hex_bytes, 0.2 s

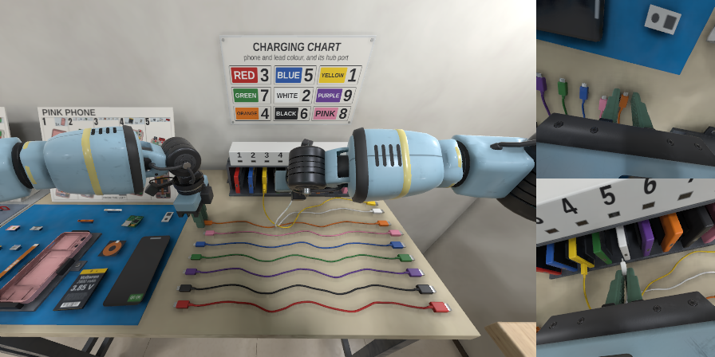R 74 348 407, 1 77 64, 100 -1 0, 7. L -190 406 338, 0 100 -1, 0 1 100, 21. Base. Head 0 37. Camera 424, 0 61 80, 100 0 0

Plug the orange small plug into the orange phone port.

7B88298E6800800800FFF80080483B800800800CFB800800800800800
